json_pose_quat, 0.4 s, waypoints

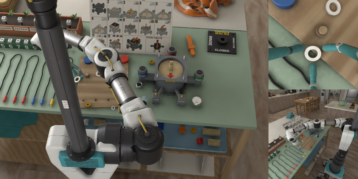R 577 157 21, 2 -36 -93, -97 -25 8, 44, tips 0 -29 199, 25 14 199, -25 14 199. Base. Camera -456 -204 1411, 57 4 -82, 4 -100 -2
{"arm": {"position": [0.577, 0.157, 0.021], "rotation": [0.140, 0.781, -0.597, 0.119], "gripper": 0.044, "thumb": [0.000, -0.029, 0.199], "index": [0.025, 0.014, 0.199], "middle": [-0.025, 0.014, 0.199]}, "base": [0.000, 0.000, 0.000]}

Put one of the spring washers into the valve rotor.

{"arm": {"position": [0.577, 0.157, 0.019], "thumb": [0.000, -0.028, 0.199]}}
